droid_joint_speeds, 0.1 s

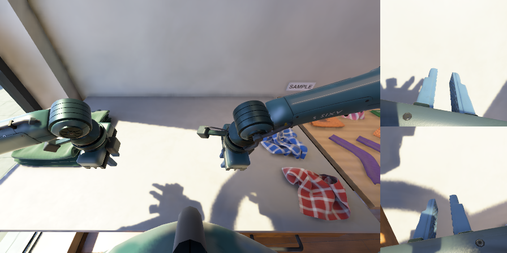R joints 114 36 -118 128 -99 64 3, 383 -106 960, 25 6 -97, 97 0 25, 20. L joints 75 63 -76 132 70 -92 -22, 387 238 962, 26 5 -96, 97 1 26, 20. Torso joints 401. Base. Head 0 41. Camera 113 0 1337, 75 0 -66, 0 -100 0

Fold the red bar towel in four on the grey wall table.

[0.00, 0.00, 0.00, 0.00, 0.00, 0.00, 0.00, 0.82, 0.00, 0.00, 0.00, 0.00, 0.00, 0.00, 0.00, 0.81, 0.000, 0.000, -0.166, 0.00, 0.00, 0.00]
